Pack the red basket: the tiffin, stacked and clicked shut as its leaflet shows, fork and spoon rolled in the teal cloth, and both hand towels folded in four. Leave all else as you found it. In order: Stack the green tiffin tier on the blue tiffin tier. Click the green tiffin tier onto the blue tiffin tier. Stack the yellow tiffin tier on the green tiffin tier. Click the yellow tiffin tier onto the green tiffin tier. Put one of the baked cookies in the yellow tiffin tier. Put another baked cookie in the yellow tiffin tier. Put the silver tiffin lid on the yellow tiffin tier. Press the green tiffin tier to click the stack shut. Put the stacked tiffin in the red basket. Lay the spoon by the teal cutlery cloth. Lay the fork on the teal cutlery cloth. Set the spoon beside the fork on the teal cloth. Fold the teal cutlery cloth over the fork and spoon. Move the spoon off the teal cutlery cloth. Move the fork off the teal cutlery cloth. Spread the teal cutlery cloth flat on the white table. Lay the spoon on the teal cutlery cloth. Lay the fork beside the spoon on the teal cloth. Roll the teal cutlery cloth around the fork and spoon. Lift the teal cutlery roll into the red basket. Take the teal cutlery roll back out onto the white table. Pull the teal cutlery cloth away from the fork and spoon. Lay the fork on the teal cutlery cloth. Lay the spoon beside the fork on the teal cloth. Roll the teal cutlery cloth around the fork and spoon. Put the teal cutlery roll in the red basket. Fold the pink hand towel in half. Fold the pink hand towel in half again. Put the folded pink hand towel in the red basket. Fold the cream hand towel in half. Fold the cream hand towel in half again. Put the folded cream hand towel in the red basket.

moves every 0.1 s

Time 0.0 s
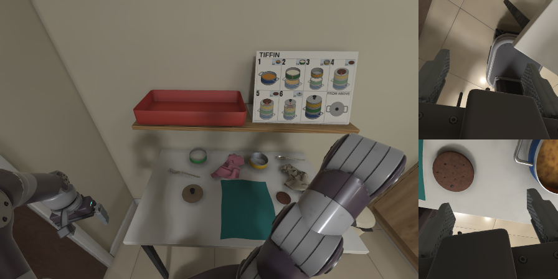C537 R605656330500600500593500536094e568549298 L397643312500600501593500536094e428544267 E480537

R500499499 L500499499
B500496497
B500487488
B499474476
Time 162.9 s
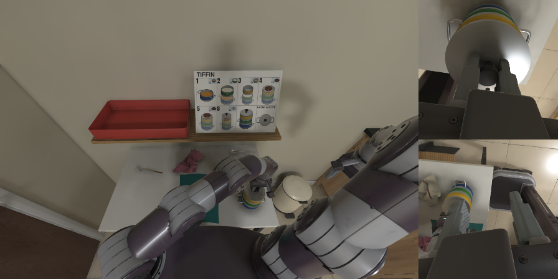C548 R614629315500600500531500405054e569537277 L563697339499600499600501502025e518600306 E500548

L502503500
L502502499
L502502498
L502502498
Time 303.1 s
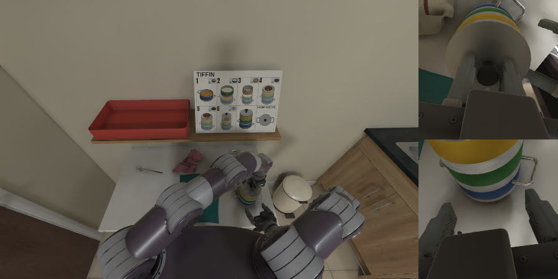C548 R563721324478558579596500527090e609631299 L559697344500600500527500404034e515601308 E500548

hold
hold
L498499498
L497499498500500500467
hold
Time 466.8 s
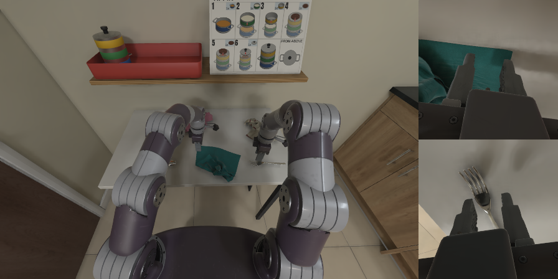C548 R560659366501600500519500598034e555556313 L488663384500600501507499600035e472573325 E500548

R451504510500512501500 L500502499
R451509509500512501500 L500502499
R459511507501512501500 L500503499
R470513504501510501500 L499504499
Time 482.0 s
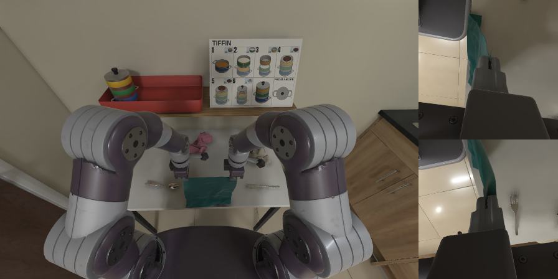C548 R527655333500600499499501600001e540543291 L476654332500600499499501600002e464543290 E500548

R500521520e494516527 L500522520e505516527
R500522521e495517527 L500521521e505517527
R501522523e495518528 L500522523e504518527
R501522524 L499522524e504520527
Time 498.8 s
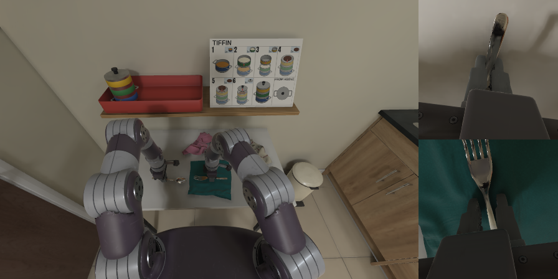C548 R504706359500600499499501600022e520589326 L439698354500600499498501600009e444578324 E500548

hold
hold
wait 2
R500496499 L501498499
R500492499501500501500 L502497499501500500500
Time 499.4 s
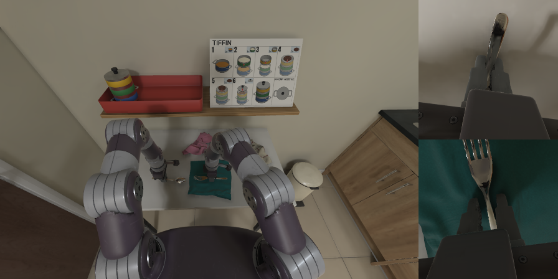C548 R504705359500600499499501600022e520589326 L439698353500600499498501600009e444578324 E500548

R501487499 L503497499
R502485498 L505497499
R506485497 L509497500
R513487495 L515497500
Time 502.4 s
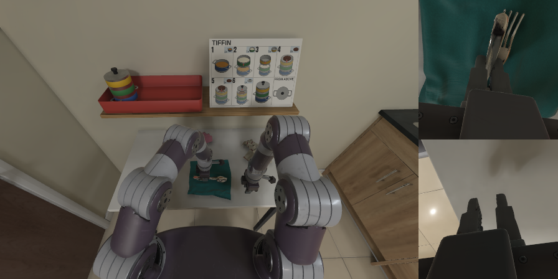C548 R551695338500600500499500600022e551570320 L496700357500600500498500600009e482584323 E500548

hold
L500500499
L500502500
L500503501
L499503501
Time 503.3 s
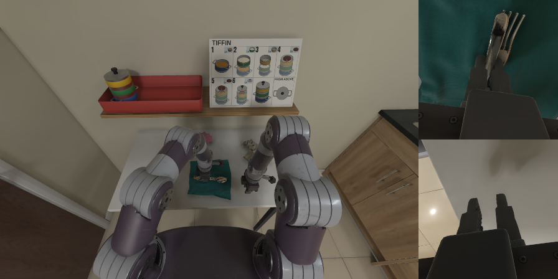C548 R551695338500600500499500600022e551570320 L496703357500600501498499600009e482586324 E500548

L499499499
hold
hold
hold
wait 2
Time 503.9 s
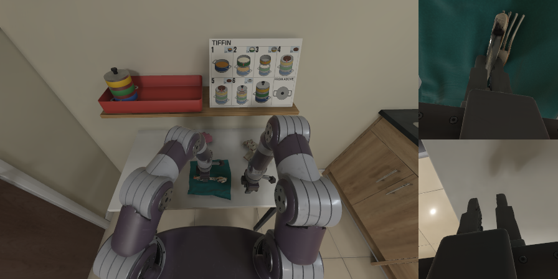C548 R551695338500600500499500600022e551570320 L496703357500600501498499600009e482586324 E500548

L500499499500500500510
L500499499500500500508
hold
hold
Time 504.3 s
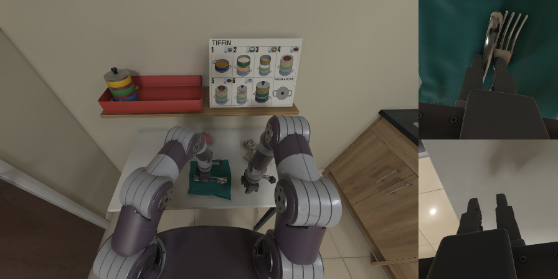C548 R551695338500600500499500600022e551570320 L496703357500600500498500600017e482586324 E500548

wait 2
R499499499 L499496500
R498499499 L499492500
R495500498 L499488500
R491500498 L497486498499501500504
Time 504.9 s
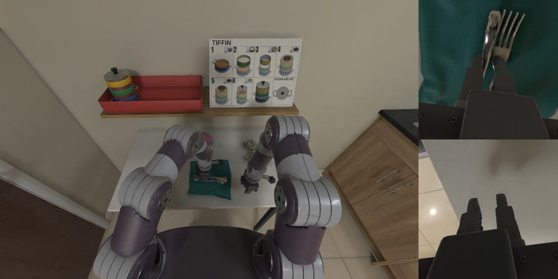C548 R550695338500600500499500600022e550570320 L496700357500600500498500600017e482584323 E500548

R486501497 L488486493
R481501496 L478489487500500500503
R476503495 L470492480
R471504496 L466495475
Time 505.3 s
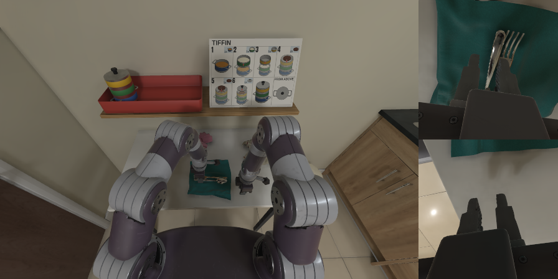C548 R542696336500600500499500600022e544571320 L488696353500600500499500600024e477578321 E500548

R467506497500502500500 L469502473
R465508497500504500500 L475509473
R472511497500503500500 L482513479
R481511498500503500500 L488514486
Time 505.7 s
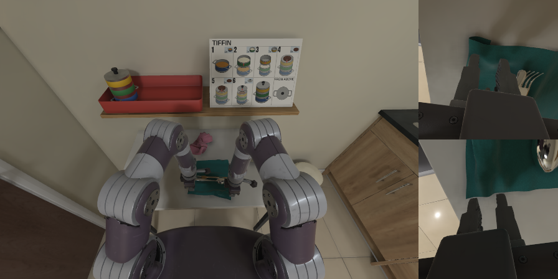C548 R530700335501600500502500600022e534575320 L478699343500600500499500600024e472576321 E500548

R490509499 L495511493
R496507499 L498507497
L500503499
hold
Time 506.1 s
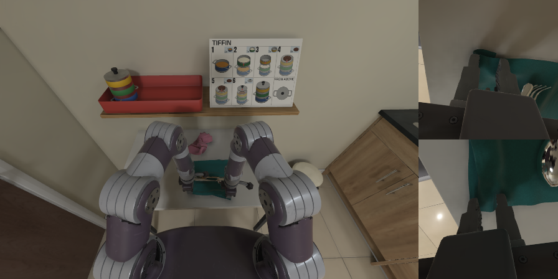C548 R527703335500600500504500600022e531578321 L476703341500600500499500600024e471579322 E500548

hold
hold
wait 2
L500499500
hold
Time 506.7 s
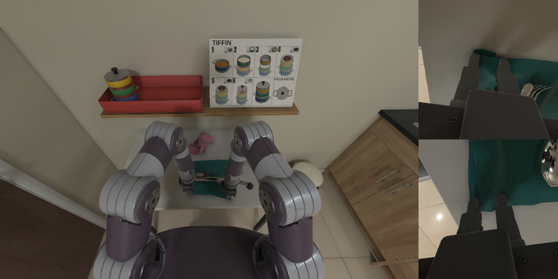C548 R527703335500600500504500600022e531578321 L476702341500600500499500600024e471579322 E500548

hold
hold
R500504499501500500503 L501503499
R500508499 L501506498
R500506499
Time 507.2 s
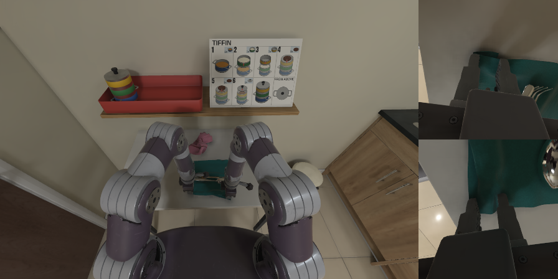C548 R527705335500600501504499600025e531579322 L476704341500600500499500600024e472580322 E500548

L500501499
hold
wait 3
R500500500 L500500499
R500501499 L500501499
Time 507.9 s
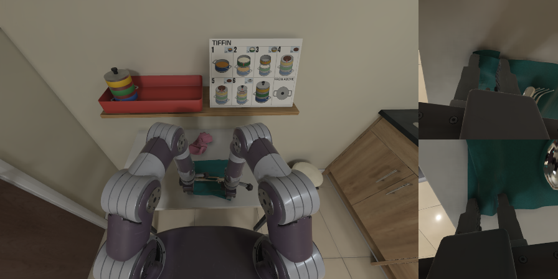C548 R527706335500600501504499600025e531580322 L476704341500600500499500600024e472581322 E500548

R500502499 L500502499
R500502499
L500501499
R500502499500500501500 L500502500
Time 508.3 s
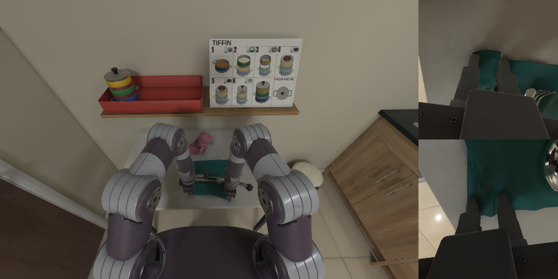C548 R527706335500600500504499600025e531581322 L476705341500600500499500600024e472581323 E500548

R500502500500500501493 L500502500500499500494
R500502502 L500502501
R500501503500500500490 L500502503500500500494
R500501504500500500494 L500502504
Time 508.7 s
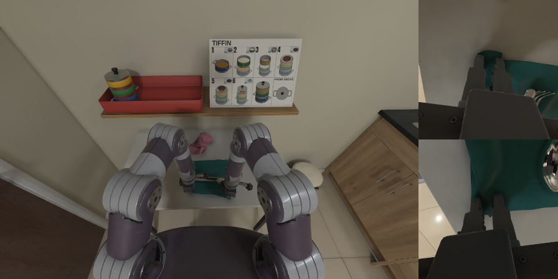C548 R527706336500600500504500600015e531581323 L477706342500600500498500600013e472582324 E500548

R500502504500500500492 L500502504500500500494
R500502505500500500494 L499501505500500500494
R500502504 L499501504500500500495
R500501502501500500495
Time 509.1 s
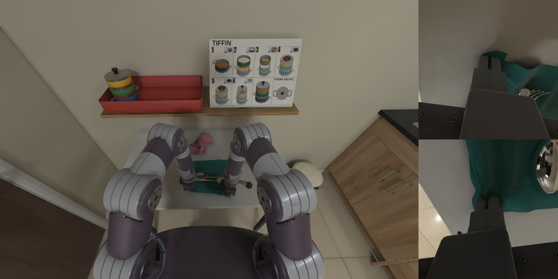C548 R527706338500600500504500600003e531581324 L476705344500600499498501600003e471582324 E500548

L500502500
hold
hold
hold
L500501496
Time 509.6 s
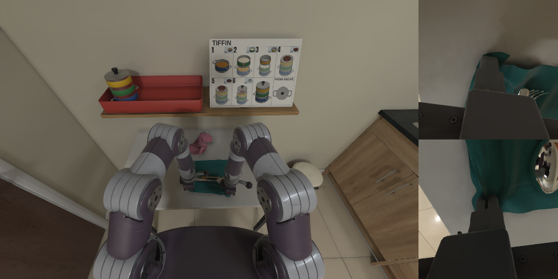C548 R527706338500600500504500600002e531581324 L476706344500600499498501600000e471582324 E500548

L500501493
L500501488
L500499485
L500495488
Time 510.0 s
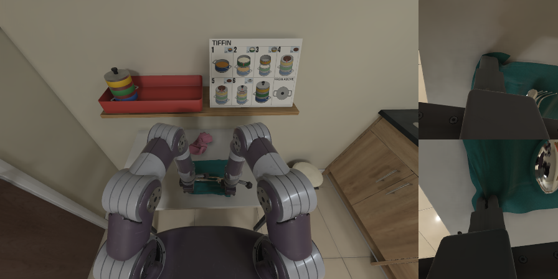C548 R527706338500600500504500600002e531581323 L477705340500600500498500600000e472581323 E500548

L500490495500500500540
L500490501500500500540
L500494503500500500530
L500498502
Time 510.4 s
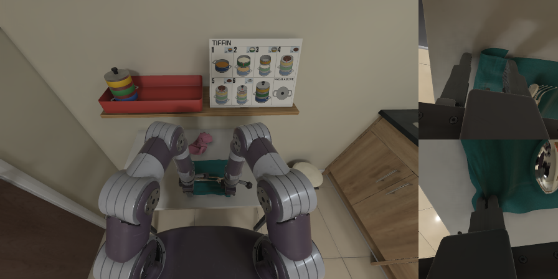C548 R527706338500600500504500600002e531581323 L477702339500600500498500600043e472578321 E500548

hold
hold
hold
L500504500
L499508501
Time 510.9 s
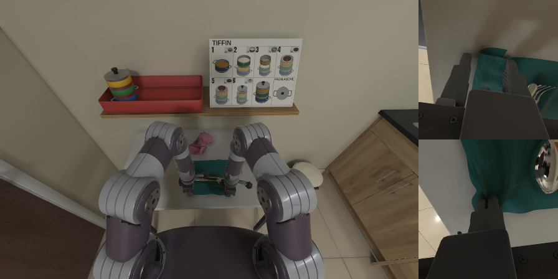C548 R527706338500600501504500600002e531581323 L477703340500600500498500600043e472579322 E500548

L499507501
hold
hold
hold
L500500499
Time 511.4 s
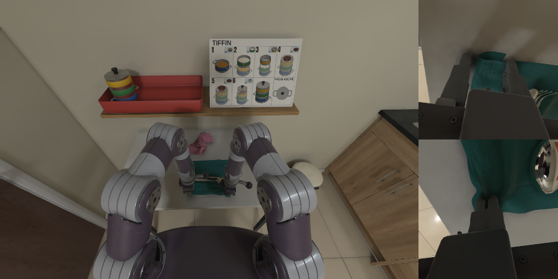C548 R527706338500600500504500600002e531581323 L476705340500600500498500600043e472581323 E500548

L500501499
hold
L501501500
L501502500
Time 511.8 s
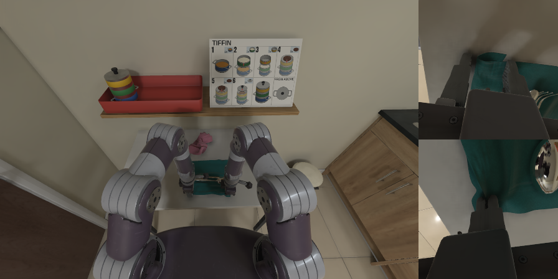C548 R527706338500600500504500600002e531581323 L476705340500600500498500600043e472581323 E500548

L500502499
L500502500500500500490
L500502502
L500502504500501500482
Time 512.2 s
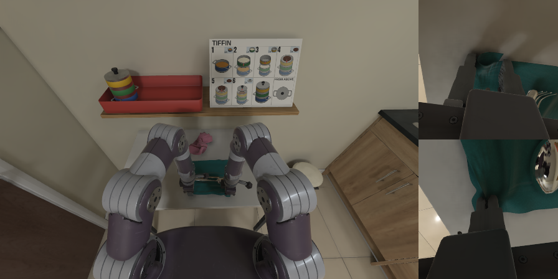C548 R527706338500600501504499600002e531581324 L477706341500600500498500600032e472582323 E500548

L499501505
L499502505500500500490
L500502505
L500502505499500500494
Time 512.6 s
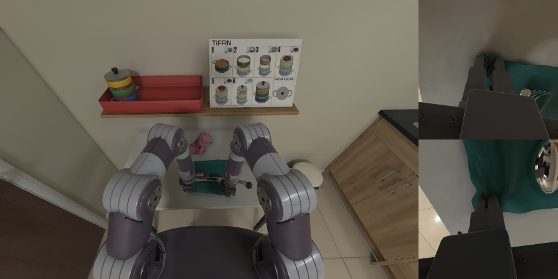C548 R527706338500600501504499600002e531581324 L476706343500600500499500600012e471582324 E500548

L500501506499500500494
hold
hold
L499502500
hold
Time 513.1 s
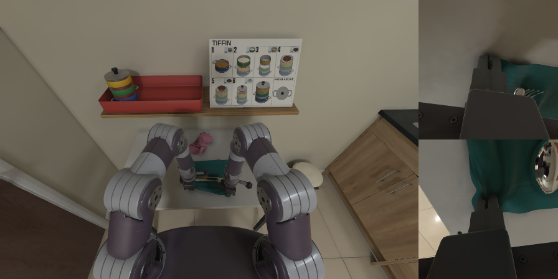C548 R527706338500600501504499600002e531581324 L476706345500600500499500600004e471583324 E500548

hold
L500501499
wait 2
R501498500500499500500 L500498500
R501493501 L500494500
R501487503 L499489501
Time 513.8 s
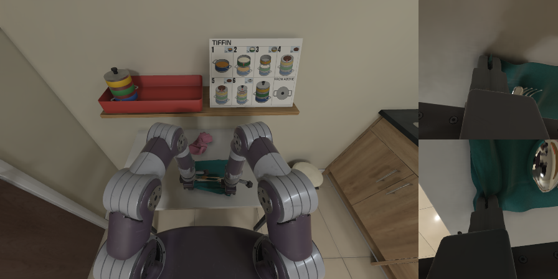C548 R527705338500600500503500600002e532580323 L476705345500600499499501600004e471582323 E500548

R501484504 L499486502501500500500
R501484505499499500500 L500486503
R501486507 L500487505
R501488509500498499500 L500489506
